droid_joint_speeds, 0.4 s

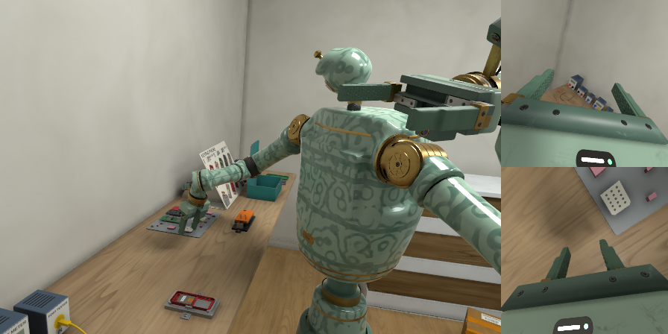R joints 26 51 -37 108 73 -113 -50, 431 -372 67, 18 -24 -95, -84 -54 -2, 55. L joints 9 65 57 127 -131 86 -1, 394 482 594, 100 -3 -7, -2 -99 16, 110. Torso joints 393. Base. Camera 666 784 608, -37 -90 -24, -93 36 6

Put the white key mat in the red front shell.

[-0.50, 0.70, 0.22, 0.01, -0.29, 1.20, -1.27, 0.50, 0.00, 0.00, 0.00, 0.00, 0.00, 0.00, 0.00, 0.00, 0.000, 0.000, 0.000, 0.000]
